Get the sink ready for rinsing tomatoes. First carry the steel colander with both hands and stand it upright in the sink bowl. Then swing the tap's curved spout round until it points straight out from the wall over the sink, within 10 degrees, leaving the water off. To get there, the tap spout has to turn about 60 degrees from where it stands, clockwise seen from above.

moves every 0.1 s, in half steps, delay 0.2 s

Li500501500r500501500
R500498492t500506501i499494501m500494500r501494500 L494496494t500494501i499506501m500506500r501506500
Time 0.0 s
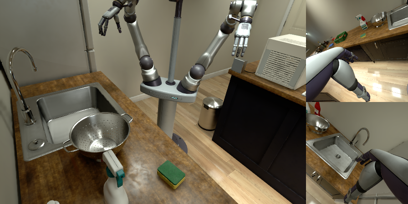C533 R436571555499600500427500431106t516488636i528615637m505616638r482616634 L622578509499600500532501595106t517512636i528385637m506384638r482384634

R501496480t500511501i499489501m500488500r501488500 L483490485t500489501i499511501m500512500r501512500
R502496460500498502500t500511501i499487500m500488500r501488500 L463480470498502500500t500488501i499513500m500512500r501512500
R503494438498494502500t500512500i499490500m500488500r501489500 L442470455496502500500t500488500i499511500m500512500r501512500
R504494422496490504500t500511500i499490500m500488500r501489500 L425468443494504500500t500489500i499510500m500512500r501512500
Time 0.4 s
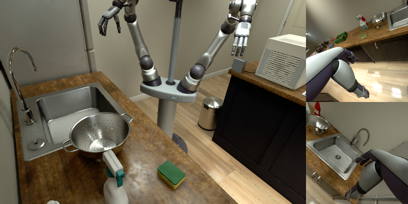C533 R436570552499600500428500431095t517496637i528606639m506608638r483608634 L619576507499600499532501595095t517504637i528394638m505393638r483392634

R506496418494488506500t500511500i499489500m500488500r501489500 L419472440492508502500t500489500i499512500m500512500r501512500
R506502416494486508500t500511500i499490500m500489500r501489500 L417476438490510502500t500494500i500505500m500507500r501506500
R506506416494482508500t500504500i500497500m500495500r500495500 L415480436488510503500t500493500i500503500m500501500r500504500
R506508418492482508500t500503500i500496500m500496500r500496500 L415488438488510503500t500500499i500502500m500502500r500502500
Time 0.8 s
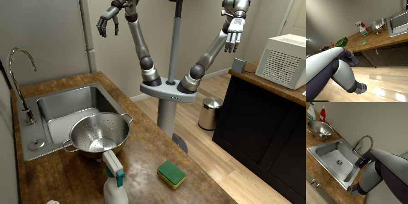C533 R437569535496600498433495426068t517509637i526593638m506593638r484594634 L602569494499600494536506593067t517491637i526408638m505407638r484407634

R506512418492482508500t500499500i500499500m500499500 L415494438488510503500t500497500i500504500m500504500r500504500
R506514418492482508500t500507499i500495499m500497499 L415498436486510503500t500495500m500503500
R504518418492482508500t500501500i500498500m500499500 L415502436486510503500t501483499i499509499m500505499
R504520420492482508500t500505500i500496500m500498500 L415506438486510503500t500498500i500502500m500501500
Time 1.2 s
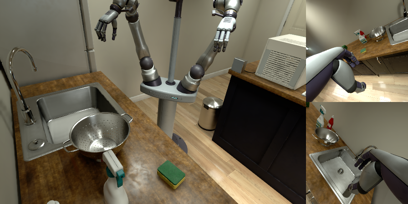C533 R438571516490599493445488417059t517513637i526589638m506588638r485589634 L583567480497599486543514589061t517487637i526411638m506410638r485410634

R506522420492482508500t500499500i500501500m500501500 L413512436488510503500i500499500m500501500
R506524422492482508500i500501500 L415516438488510503500
R504526420492482508500m500501500 L415518438486510503500
R504528422492482508500 L419522438486510503500t500502500
